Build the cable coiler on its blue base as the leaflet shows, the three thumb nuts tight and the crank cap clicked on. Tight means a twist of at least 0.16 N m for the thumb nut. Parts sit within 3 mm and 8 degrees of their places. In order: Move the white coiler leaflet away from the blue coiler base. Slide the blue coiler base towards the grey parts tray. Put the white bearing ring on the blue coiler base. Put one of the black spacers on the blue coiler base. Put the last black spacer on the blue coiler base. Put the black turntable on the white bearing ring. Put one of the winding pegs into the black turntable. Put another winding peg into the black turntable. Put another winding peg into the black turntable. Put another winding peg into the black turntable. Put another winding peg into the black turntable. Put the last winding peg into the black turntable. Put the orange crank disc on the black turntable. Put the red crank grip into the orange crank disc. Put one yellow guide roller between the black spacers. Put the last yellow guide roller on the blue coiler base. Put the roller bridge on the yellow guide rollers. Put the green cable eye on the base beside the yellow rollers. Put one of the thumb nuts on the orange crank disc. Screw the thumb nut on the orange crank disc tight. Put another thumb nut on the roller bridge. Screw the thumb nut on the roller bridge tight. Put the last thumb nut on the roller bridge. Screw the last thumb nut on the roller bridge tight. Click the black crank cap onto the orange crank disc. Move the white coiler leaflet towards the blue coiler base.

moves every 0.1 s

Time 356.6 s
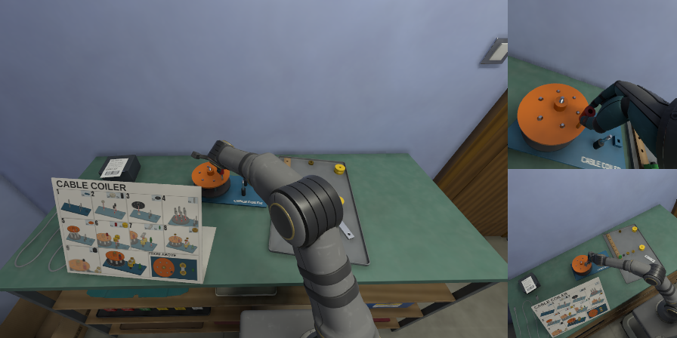C542 R470626390469594514531496595006t513527604i513553605m505537553e520560295

R501503500
R501503500
R501505500
R501506500
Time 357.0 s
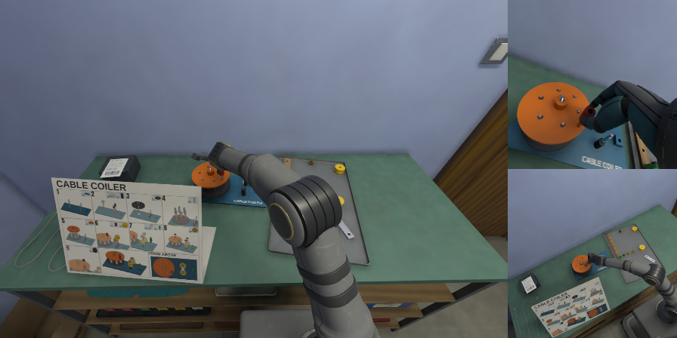C542 R470627390469594514531496595006t513527604i513553605m505537553e520560295

R501507500
R501507500
R501507500
R501507500
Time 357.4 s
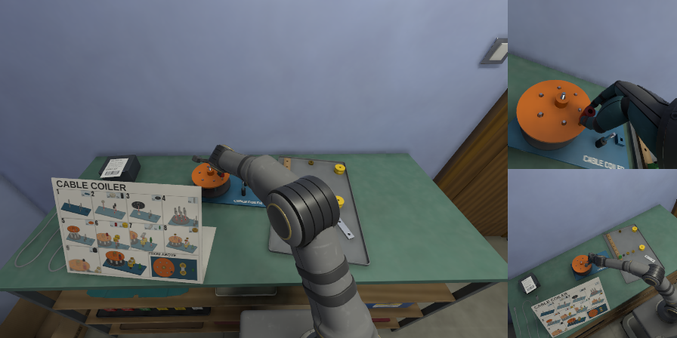C542 R470629390469594514532496595006t513527604i513553605m505537553e519560296

R501508500
R501508500
R501508500
R501507500
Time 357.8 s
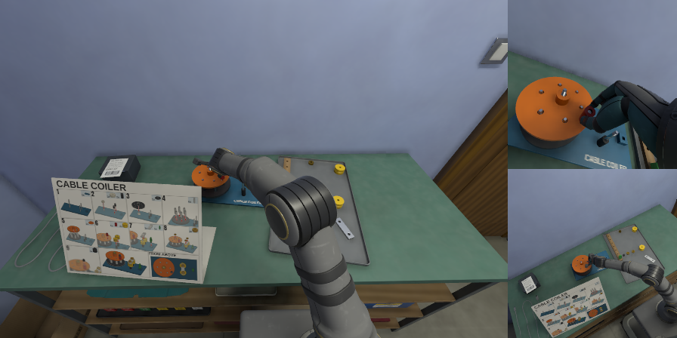C542 R470632390469594514531496595006t513527604i513553605m505537553e519561296

R501507500
R501507500
R501507500
R501506500
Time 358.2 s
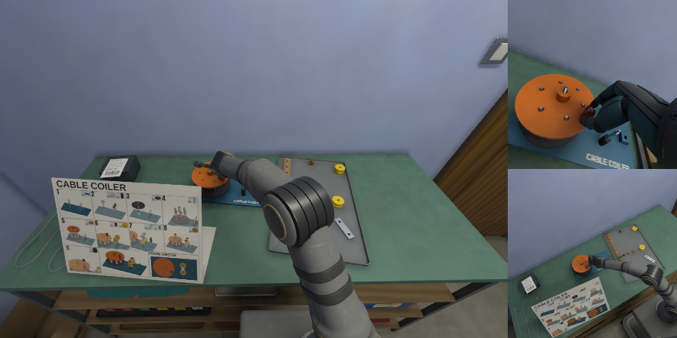C542 R470634390469594514531496595006t513527604i513553605m505537553e518562296

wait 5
Rt500504499i501495499
Rt499500500i500499500
Rt500499500i500501500
Rt500498500i500502500
Rt500498500i500502500
Rt500497500i500503500
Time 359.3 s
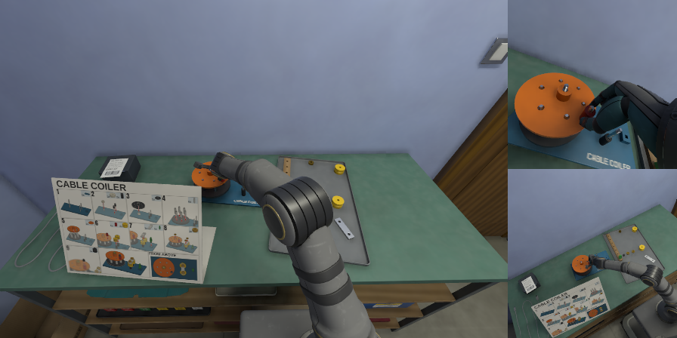C542 R470635390469594514532496595009t513524604i513555605m505537553e518562297

Rt500491500i500508500m500499503
Rt500486500i500514500m500500505
Rt500483500i500516500m500500505
Rm500500505
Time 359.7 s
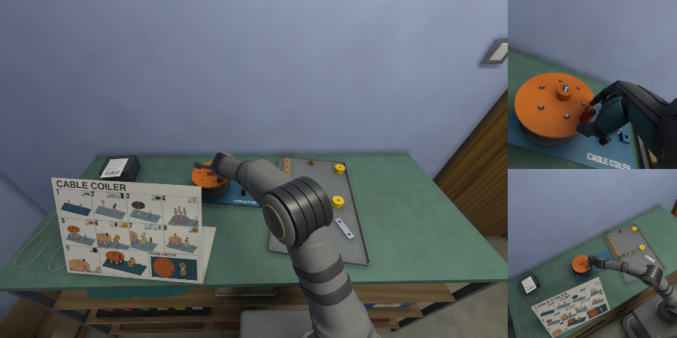C542 R470635390469594514531496595028t513512604i513568605m505537557e518562297

Rm500500505
hold
Rm500500502
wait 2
R501499500
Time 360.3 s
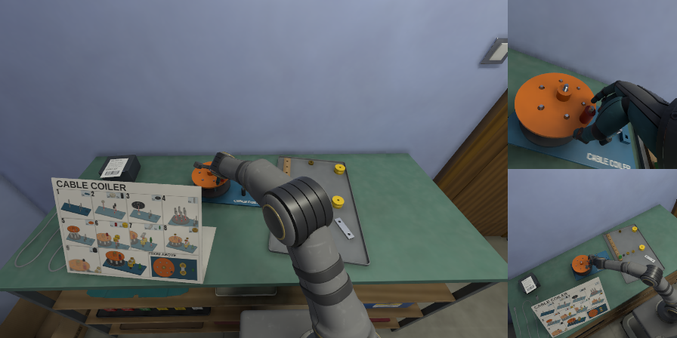C542 R470635390469594514531496595038t513505604i513574605m505537562e518562297

R501495500
R501490500
R502482501500502501500
R504473503500504501500
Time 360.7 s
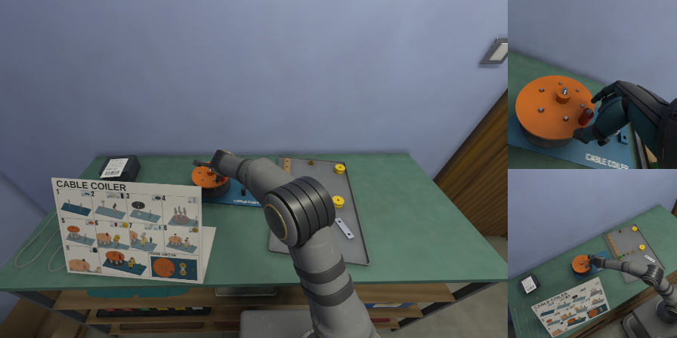C542 R470632390469594514532497595038t513505604i513574605m505537562e518561296

R514470509500509502500
R530473519501513504500
R546482527501516504500
R559489531501517504500
